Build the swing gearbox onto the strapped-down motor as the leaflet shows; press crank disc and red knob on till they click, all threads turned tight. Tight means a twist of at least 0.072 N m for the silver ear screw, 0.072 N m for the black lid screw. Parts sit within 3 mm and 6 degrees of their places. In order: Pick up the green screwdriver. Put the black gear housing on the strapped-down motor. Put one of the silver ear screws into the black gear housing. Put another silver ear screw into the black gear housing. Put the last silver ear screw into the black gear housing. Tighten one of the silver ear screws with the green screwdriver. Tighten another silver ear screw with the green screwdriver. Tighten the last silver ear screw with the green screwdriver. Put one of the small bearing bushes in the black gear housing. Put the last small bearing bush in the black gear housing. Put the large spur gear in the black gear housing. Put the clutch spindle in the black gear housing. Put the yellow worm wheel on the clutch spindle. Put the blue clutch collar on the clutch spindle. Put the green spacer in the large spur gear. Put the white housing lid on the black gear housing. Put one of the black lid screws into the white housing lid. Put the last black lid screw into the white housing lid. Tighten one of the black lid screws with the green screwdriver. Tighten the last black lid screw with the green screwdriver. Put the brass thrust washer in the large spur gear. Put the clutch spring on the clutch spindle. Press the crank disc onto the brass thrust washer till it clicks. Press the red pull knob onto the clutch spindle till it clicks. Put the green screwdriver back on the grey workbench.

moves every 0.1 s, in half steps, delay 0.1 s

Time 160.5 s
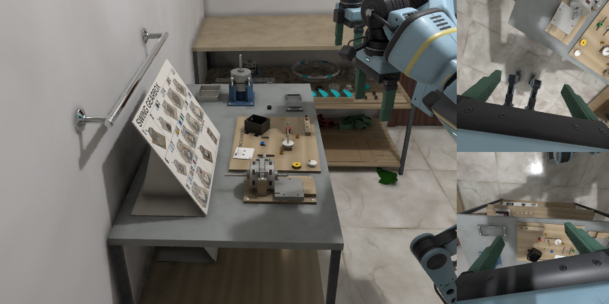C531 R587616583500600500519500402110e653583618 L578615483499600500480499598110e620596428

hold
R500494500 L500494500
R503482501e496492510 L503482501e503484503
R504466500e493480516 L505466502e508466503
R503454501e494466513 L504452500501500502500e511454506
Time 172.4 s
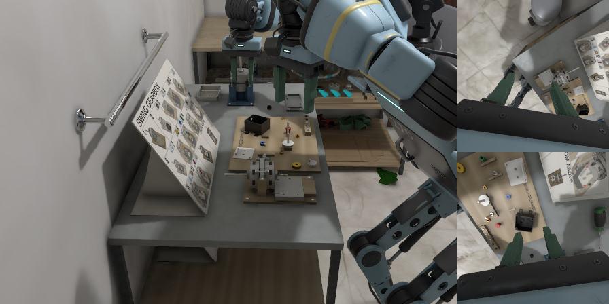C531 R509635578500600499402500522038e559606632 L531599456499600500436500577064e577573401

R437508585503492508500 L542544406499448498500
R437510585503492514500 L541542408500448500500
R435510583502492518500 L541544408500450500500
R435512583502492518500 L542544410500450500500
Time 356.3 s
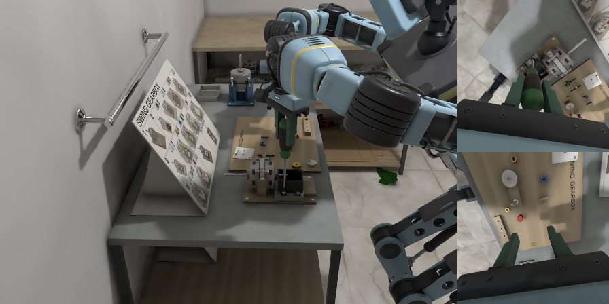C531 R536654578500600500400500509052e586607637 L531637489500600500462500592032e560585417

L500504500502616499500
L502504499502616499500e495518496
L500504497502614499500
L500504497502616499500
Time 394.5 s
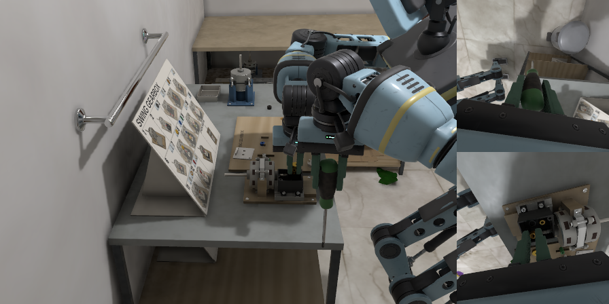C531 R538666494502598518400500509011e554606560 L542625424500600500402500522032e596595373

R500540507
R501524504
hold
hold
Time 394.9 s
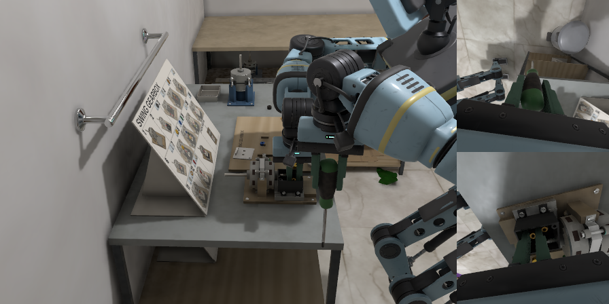C531 R539673496502598518400500509011e553610561 L542625424500600500402500522032e596595373

hold
R498502501
R498506501
R500506500
R500504500
R500504497
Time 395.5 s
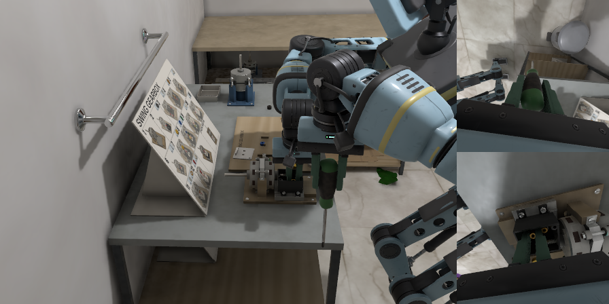C531 R538673496502598518400500509011e553611561 L542625424500600500402500522032e596595373

hold
R500502497
R500502497
R499504496
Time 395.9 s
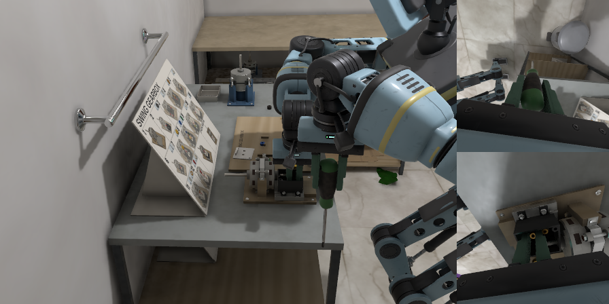C531 R538674495502598518400500509011e553611561 L542625424500600500402500522032e596595373

R498504497497500500500
R499504498490500500500
R500504500481500501500
R501502502477500502500
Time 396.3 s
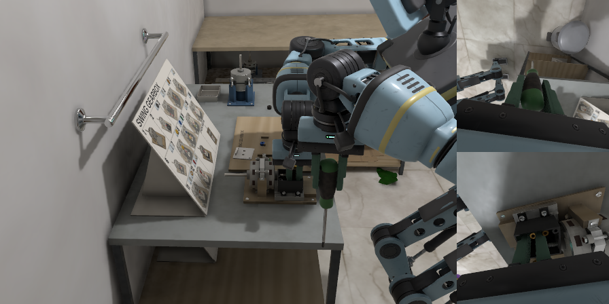C531 R538674495502599515400501509011e553612562 L542625424500600500402500522032e596595373

R500502503478500503500
R501502502487500502500
R501500502
hold
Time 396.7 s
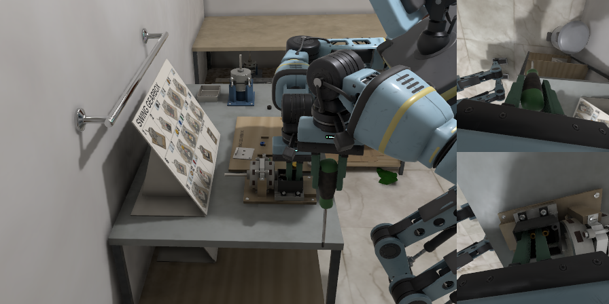C531 R538675495500600500400500509011e553614571 L542625424500600500402500522032e596595373

hold
R500500500500500500510
R500500500500500500505
hold
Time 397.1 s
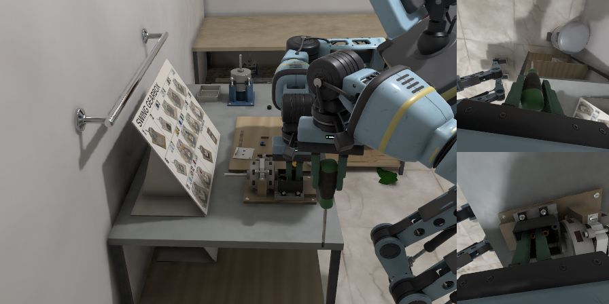C531 R538675495500600500400500509014e553614571 L542625424500600500402500522032e596595373

hold
R498486501
R498458501
R500432507500504500500
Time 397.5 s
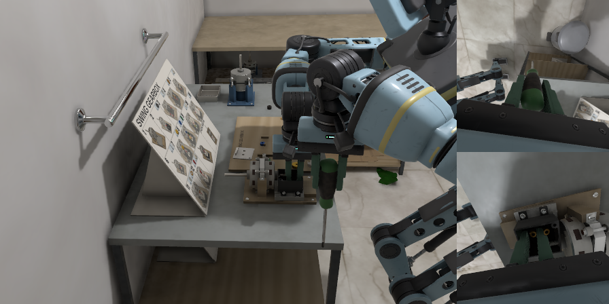C531 R538672495500600500400500509016e553613571 L542625424500600500402500522032e596595373

R501416516500510500500
R501432536500526500500
R502464562500550500500e507472559
R505490580500564500500e510482574
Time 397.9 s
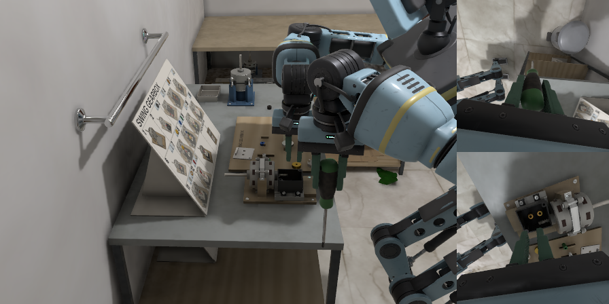C531 R539658501500600500403500523016e553605575 L542625424500600500402500522032e596595373

R504500585500570500500
R506502586500570500500
R506504586502570499500
R505502587502570499500
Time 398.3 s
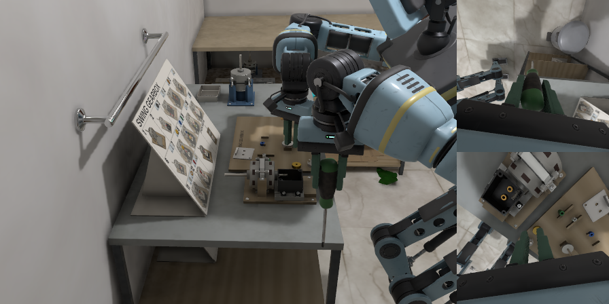C531 R540658519500600500427500568016e557603593 L542625424500600500402500522032e596595373

R505502587502570499500
R505502587500570500500
R505502587500568500500e542492573
R503504578502564499500
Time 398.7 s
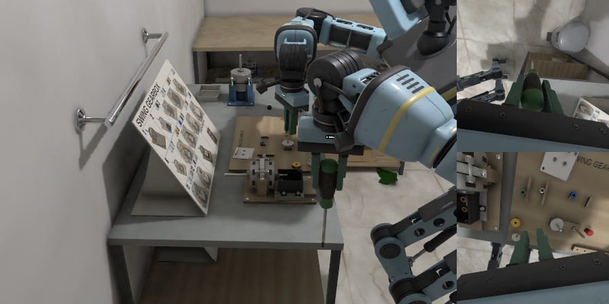C531 R541658538500600500471500596016e563603610 L542625424500600500402500522032e596595373

R503506567502560499500
R503518549500544500500
R501532526500520500500
R502532510
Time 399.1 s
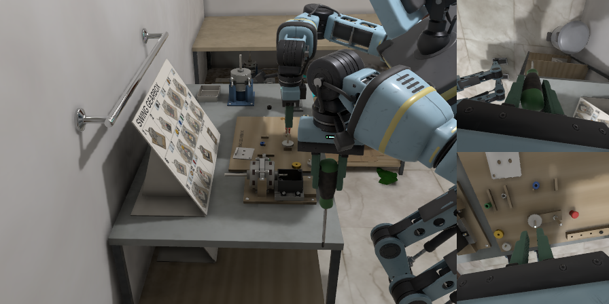C531 R541661551500600500509500600016e571603622 L542625424500600500402500522032e596595373

hold
R500502500
hold
hold
R498516501
